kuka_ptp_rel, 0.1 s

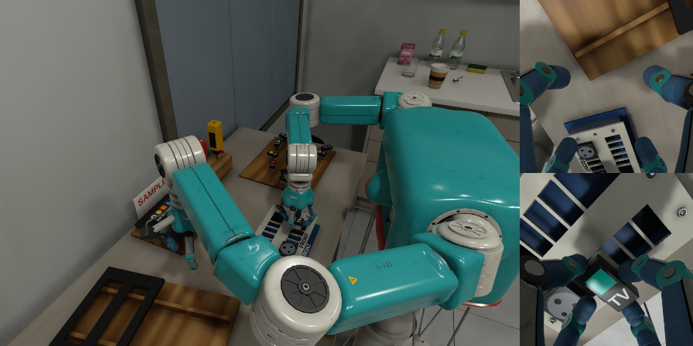R joints 86 21 -71 105 -94 93 111, 341 11 107, 1 -2 -100, -98 19 -1, 41, tips 0 -28 124, 21 0 122, 0 27 123, -21 0 122. L joints 89 59 -63 84 -81 102 61, 518 275 246, 0 0 -100, 96 26 0, 76, tips 0 45 123, 44 0 123, 0 -45 123, -44 0 123. Torso joints 402. Base. Camera 291 684 757, 18 -79 -59, -98 -22 0

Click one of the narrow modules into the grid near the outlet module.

R: PTP_REL {A1 0.14, A2 -0.90, A3 -0.18, A4 -0.84, A5 -0.17, A6 -0.11, A7 0.07}
R: GRIP(26.4)
L: PTP_REL {A1 -0.04, A2 0.05, A3 0.01, A4 0.00, A5 0.01, A6 -0.02, A7 -0.05}
L: GRIP(76.5)
